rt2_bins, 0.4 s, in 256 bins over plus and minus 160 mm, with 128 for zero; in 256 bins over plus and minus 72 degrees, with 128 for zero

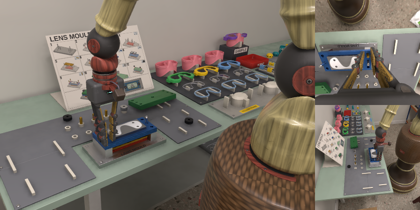R 506 -40 82, 0 0 -100, 52 86 0, 20. Base. Camera 108 604 573, 32 -83 -46, -93 -38 4

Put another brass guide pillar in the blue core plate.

0 156 109 151 128 128 128 208 128 128 128
